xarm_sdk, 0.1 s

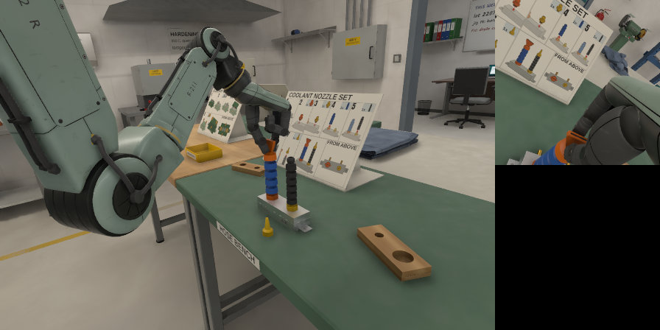R 553 137 1019, 6 -1 -100, 93 -35 6, 0, tips 19 42 148, 22 64 150, 8 54 76, -13 51 67. Camera 92 -330 1200, 60 73 -33, 75 -65 -8
arm.set_servo_cartesian([552.8, 137.5, 1019.2, 176.8, -0.7, 69.4])
arm.set_gripper_position(0)
arm.move_thumb(19.2, 42.1, 148.4)
arm.move_index(22.2, 63.6, 150.3)
arm.move_middle(7.9, 54.3, 75.7)
arm.move_ring(-13.4, 51.3, 67.4)

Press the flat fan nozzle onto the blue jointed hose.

arm.set_servo_cartesian([553.0, 137.4, 1022.9, 176.7, -0.7, 69.4])
arm.set_gripper_position(1)
arm.move_thumb(20.4, 55.2, 144.4)
arm.move_index(24.4, 50.6, 145.4)
arm.move_middle(7.9, 53.5, 76.0)
arm.move_ring(-13.3, 50.4, 67.8)
